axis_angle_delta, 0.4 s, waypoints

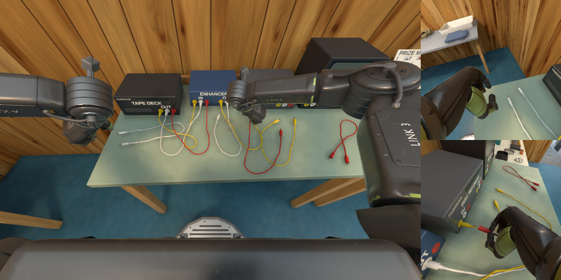R 565 -174 867, 45 7 -89, -9 -99 -13, 0, tips 17 36 106, 19 54 108, 6 44 67, -10 41 60, -22 40 54. L 385 339 979, 39 7 -92, 19 -98 0, 7, tips 17 -31 106, 18 -63 108, 6 -44 74, -10 -40 66, -22 -39 60. Base. Head 0 54. Camera 96 1 1327, 59 0 -81, 0 -100 0

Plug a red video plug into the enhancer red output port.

right position: 3.3 6.4 -0.9; rotation: 0.74 -0.31 0.60 9.5; gripper: 0.0; thumb: 0.0 0.3 -0.1; index: 0.0 -0.3 -0.2; middle: 0.0 0.0 0.0; ring: 0.0 0.0 0.0; little: 0.0 0.0 0.0
left position: 0.0 0.0 0.0; gripper: 0.7; thumb: 0.0 -0.1 0.0; index: 0.0 0.0 -0.1; middle: 0.0 0.0 0.0; ring: 0.0 0.0 0.0; little: 0.0 0.0 0.0
base: 0.0 0.0 0.0
head: -0.1 0.0
